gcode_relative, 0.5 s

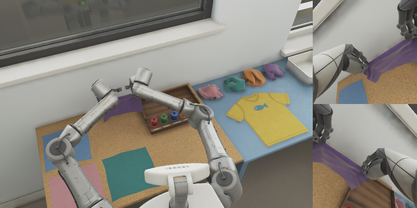R 804 -92 209, 0 0 -100, 100 0 0, 0, tips 20 59 129, 25 69 135, 6 59 134, -11 62 132. L 804 85 207, 0 -1 -100, -100 0 0, 0, tips 20 -59 130, 25 -71 136, 6 -56 132, -11 -61 131. Base. Camera -306 213 1338, 64 -25 -73, -37 -93 -2

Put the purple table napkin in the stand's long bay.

T1 G91 G1 X0.1 Y-0.3 Z-0.1
T2 G91 G1 X0.1 Y-0.3 Z-0.1
M100 (base) 0.2 -139.9 -0.1
